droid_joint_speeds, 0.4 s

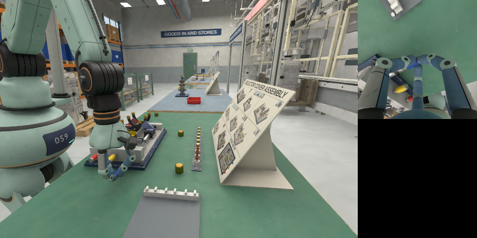R joints 24 39 110 4 26 123, 416 -198 848, -1 -1 -100, -87 -50 1, 9, tips 0 -12 144, 10 6 144, -10 8 144. Torso joints 305. Base. Camera 646 -556 1120, -14 95 -29, 99 14 -2

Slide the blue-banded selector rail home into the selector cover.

[-0.24, -0.06, 0.15, -0.04, -0.10, 0.27, 1.00, 0.000, 0.000, 0.000, 0.000, 0.000, 0.000, 0.000, 0.000, 0.000, 0.000, 0.000, 0.000, 0.000]
